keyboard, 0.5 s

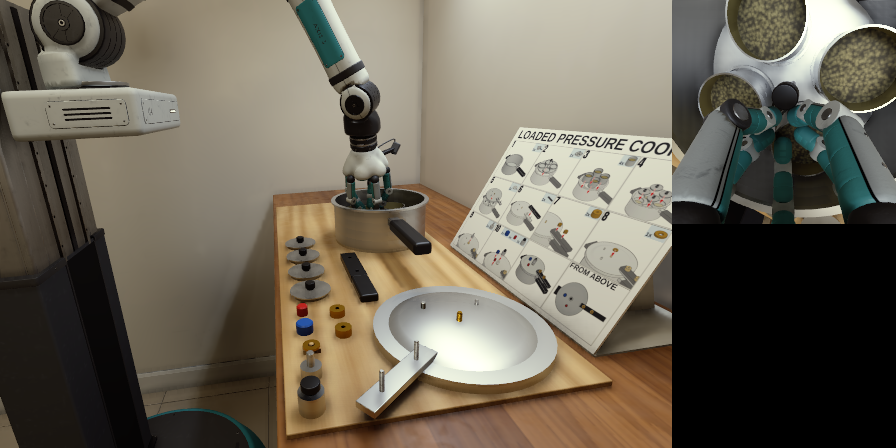R 68 235 886, 7 97 23, -27 24 -93, 19, tips 0 -17 146, 17 -5 147, 11 14 147, -11 14 146, -17 -5 147. Base. Camera 328, -1 30 96, 100 4 0

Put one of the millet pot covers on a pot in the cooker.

> a23 r55 s3 k9 q2 j2 z11 thumb 0 -7 0 index 5 -3 0 middle 3 6 0 ring -3 6 0 little -7 -2 0
